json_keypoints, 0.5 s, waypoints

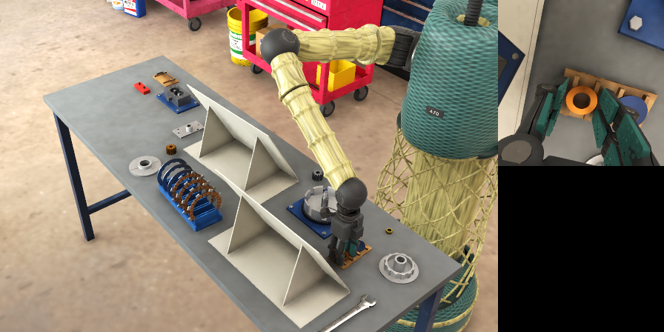R 721 -5 30, 0 0 -100, -98 19 0, 45. Camera 1828 531 1301, -61 -49 -62, -62 78 -1
{"arm": {"points": [720.8, -4.9, 150.3, 753.1, -11.0, 30.5, 689.7, 1.4, 30.2]}}

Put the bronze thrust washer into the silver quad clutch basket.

{"arm": {"points": [720.6, -4.7, 149.7, 746.5, -9.5, 29.8, 695.9, 0.4, 29.6]}}
